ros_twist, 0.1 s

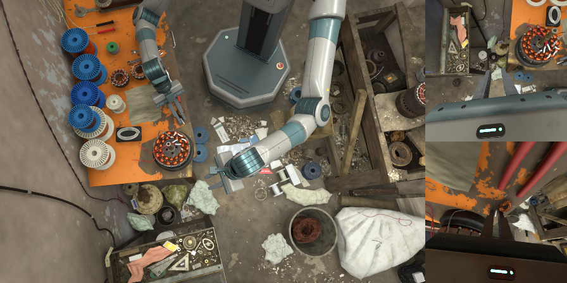R 649 -25 737, 25 53 -81, -90 43 0, 13. L 828 235 880, 35 -29 -89, -64 -77 0, 30. Camera 892 283 1897, -19 -12 -97, -52 85 0

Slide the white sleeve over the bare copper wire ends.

right_twist: {linear: {x: 0.000, y: -0.001, z: 0.000}, angular: {x: 0.00, y: 0.00, z: 0.00}}
right_gripper: {position: 0.008}
left_twist: {linear: {x: 0.000, y: -0.001, z: 0.000}, angular: {x: 0.00, y: 0.00, z: 0.00}}
left_gripper: {position: 0.030}
